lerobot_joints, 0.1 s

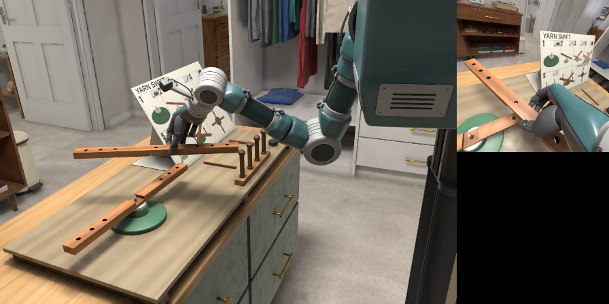R joints 15 14 -13 114 -11 -96 77, 550 -191 195, 31 23 -92, 51 -86 -4, 25, tips 24 24 127, 23 67 125, 5 61 122, -12 55 118, -21 38 54. Torso joints 683. Base. Camera 169 756 619, 22 -89 -40, -98 -22 -4
{"j1.pos": 14.8, "j2.pos": 14.3, "j3.pos": -13.1, "j4.pos": 114.4, "j5.pos": -10.7, "j6.pos": -95.6, "j7.pos": 77.2, "grip.pos": 27, "thumb_x.pos": 23.6, "thumb_y.pos": 23.6, "thumb_z.pos": 126.8, "index_x.pos": 22.7, "index_y.pos": 66.6, "index_z.pos": 124.6, "middle_x.pos": 4.6, "middle_y.pos": 61.5, "middle_z.pos": 122.0, "ring_x.pos": -12.2, "ring_y.pos": 55.1, "ring_z.pos": 117.9, "little_x.pos": -21.0, "little_y.pos": 37.8, "little_z.pos": 54.2, "t1.pos": 683.1, "forward.pos": 0.0, "left.pos": 0.0, "turn_left.pos": 0.0}

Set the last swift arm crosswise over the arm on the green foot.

{"j1.pos": 19.0, "j2.pos": 8.4, "j3.pos": -22.1, "j4.pos": 108.0, "j5.pos": -20.5, "j6.pos": -100.7, "j7.pos": 90.6, "grip.pos": 11, "thumb_x.pos": 18.5, "thumb_y.pos": 49.7, "thumb_z.pos": 119.9, "index_x.pos": 21.6, "index_y.pos": 56.4, "index_z.pos": 121.9, "middle_x.pos": 4.9, "middle_y.pos": 51.5, "middle_z.pos": 117.1, "ring_x.pos": -11.5, "ring_y.pos": 50.5, "ring_z.pos": 116.0, "little_x.pos": -21.0, "little_y.pos": 37.8, "little_z.pos": 54.1, "t1.pos": 682.8, "forward.pos": -0.1, "left.pos": -0.1, "turn_left.pos": 0.0}
